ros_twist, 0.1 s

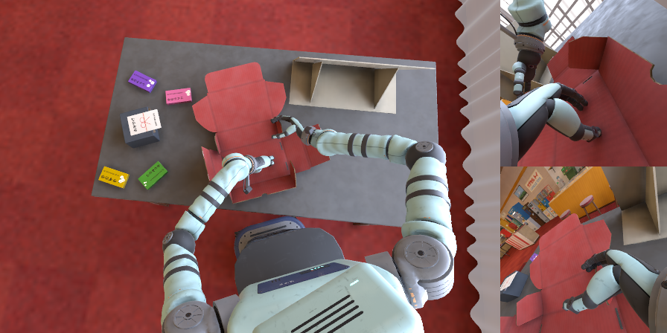R 523 -95 877, 15 95 -27, 88 -25 -39, 64, tips 13 2 104, 18 76 105, 5 81 105. L 413 -23 795, 0 0 -100, -24 97 0, 44, tips 13 -11 105, 18 -68 105, 4 -68 105. Base. Camera 199 66 1886, 21 -4 -98, -27 -96 -2

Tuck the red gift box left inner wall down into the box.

right_twist: {linear: {x: -0.092, y: -0.019, z: 0.012}, angular: {x: 0.31, y: -0.12, z: 0.26}}
right_gripper: {position: 0.061}
right_thumb: {thumb_x: 0.000, thumb_y: 0.000, thumb_z: 0.000}
right_index: {index_x: 0.000, index_y: 0.000, index_z: 0.000}
right_middle: {middle_x: 0.002, middle_y: -0.012, middle_z: -0.002}
left_twist: {linear: {x: 0.000, y: 0.000, z: 0.000}, angular: {x: 0.00, y: 0.00, z: 0.00}}
left_gripper: {position: 0.046}
left_thumb: {thumb_x: -0.010, thumb_y: -0.002, thumb_z: -0.001}
left_index: {index_x: 0.000, index_y: 0.000, index_z: 0.000}
left_middle: {middle_x: 0.000, middle_y: 0.000, middle_z: 0.000}
cmd_vel: {linear: {x: 0.000, y: 0.000}, angular: {z: 0.00}}
